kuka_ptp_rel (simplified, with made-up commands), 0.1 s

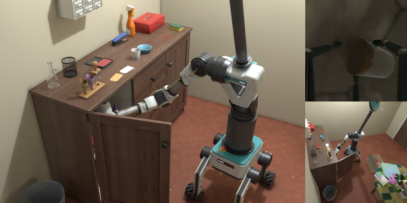R joints 24 38 20 69 -31 -57 -97, 484 -929 100, 7 -92 -38, -3 38 -92, 94, tips 0 -49 201, 48 27 201, -49 27 201. Torso joints 72. Base. Camera 1547 552 1317, -66 -52 -55, -61 79 -1

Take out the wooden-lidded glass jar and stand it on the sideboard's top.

PTP_REL {A1 -0.04, A2 -0.01, A3 0.03, A4 0.09, A5 0.00, A6 -0.04, A7 -0.02}
GRIP(45.2)
SET_thumb({thumb_x 0.0, thumb_y 7.3, thumb_z -1.6})
SET_index({index_x -7.4, index_y -4.4, index_z -0.5})
SET_middle({middle_x 6.5, middle_y -3.3, middle_z -0.5})
